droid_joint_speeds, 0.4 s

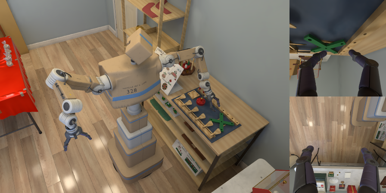R joints -6 132 1 103 -71 38 23, 288 -521 347, 0 0 -100, 0 100 0, 126, tips 0 -74 146, 0 74 147. L joints 31 93 -82 102 2 -22 14, 357 610 87, 64 22 -74, -33 95 0, 59, tips 0 38 146, 0 -38 146. Torso joints 567. Base. Camera 1035 -532 1417, -59 36 -72, 51 86 2

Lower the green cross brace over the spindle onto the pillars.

[0.01, 0.00, 0.00, 0.01, 0.00, 0.00, 0.00, 0.00, 0.000, 0.000, 0.000, 0.000, 0.000, 0.000, 0.22, -0.46, 0.23, -0.71, -0.47, 0.68, -0.56, 0.52, 0.000, 0.000, 0.000, 0.000, 0.000, 0.000, 0.000, 0.000, 0.000, 0.000]
